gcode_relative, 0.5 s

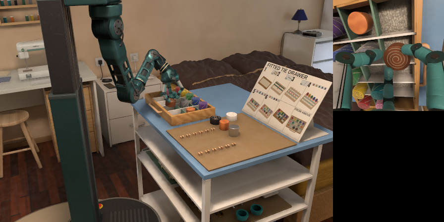R 381 236 110, 16 -7 -99, -90 39 -17, 43, tips 0 -21 149, 31 18 153, -29 17 153. Base. Camera 134 -1371 724, 12 91 -39, 99 -14 -3

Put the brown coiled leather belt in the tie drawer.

G91 G1 X-0.3 Y-0.1 Z-31.2 A-1.6 B-2.8 C0.0 S28.3
